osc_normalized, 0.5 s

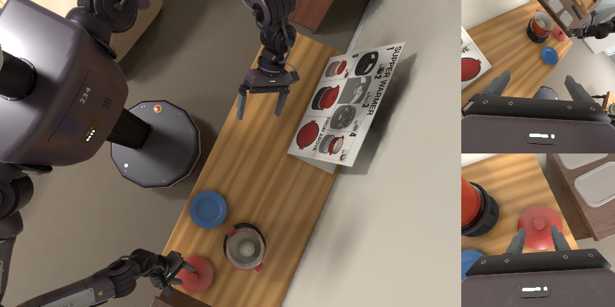R 498 -341 90, 61 -15 -78, -25 -97 0, 50. L 470 220 313, 20 -70 -68, -74 -57 36, 110. Camera 480 19 1099, -4 8 -100, 89 46 0

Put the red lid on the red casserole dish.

[-0.018, -0.016, -0.028, -0.001, -0.004, -0.008, 0.09, 0.000, -0.001, 0.000, 0.000, 0.000, 0.000, -1.00]
